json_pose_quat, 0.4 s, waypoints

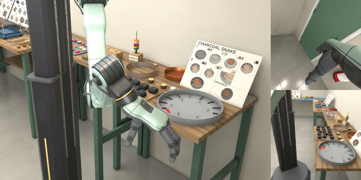R 438 -453 279, 0 0 -100, 100 0 0, 115, tips 19 -13 148, 27 125 149, 5 126 150, -16 126 145. Base. Camera 590 -1225 836, -23 87 -43, 96 27 3
{"arm": {"position": [0.438, -0.453, 0.279], "rotation": [0.001, -0.707, -0.707, 0.001], "gripper": 0.115, "thumb": [0.019, -0.013, 0.148], "index": [0.027, 0.125, 0.149], "middle": [0.005, 0.126, 0.150], "ring": [-0.016, 0.126, 0.145]}, "base": [0.000, 0.000, 0.000]}

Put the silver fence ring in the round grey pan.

{"arm": {"position": [0.436, -0.453, 0.280], "rotation": [0.000, -0.707, -0.707, 0.000]}, "base": [0.000, 0.000, 0.060]}
